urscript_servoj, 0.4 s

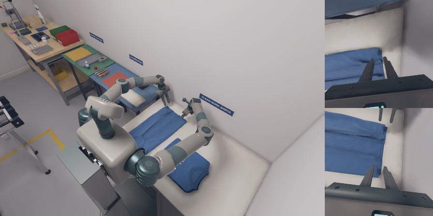R joints 76 13 -88 59 -88 64 -44, 756 6 71, 6 37 -93, 100 -7 4, 34. L joints 76 28 -86 53 -80 72 -74, 772 218 72, 1 -33 -94, 100 -7 3, 35. Torso joints 758. Base. Camera -131 -508 1276, 51 44 -74, 66 -76 0
servoj([1.3191, 0.2337, -1.5328, 1.0272, -1.5359, 1.1148, -0.7749]) # right
rq_move(188) # right
servoj([1.3253, 0.4959, -1.5010, 0.9330, -1.4038, 1.2588, -1.2856]) # left
rq_move(185) # left
set_torso([0.758])
set_base([0.000, 0.000, 0.0000])

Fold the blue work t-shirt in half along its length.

servoj([1.2602, 0.1396, -1.5101, 0.7790, -1.4703, 1.1462, -0.9445]) # right
servoj([1.2792, 0.3356, -1.4966, 0.6069, -1.3694, 1.3119, -1.4478]) # left
set_base([0.000, 0.000, 0.0005])
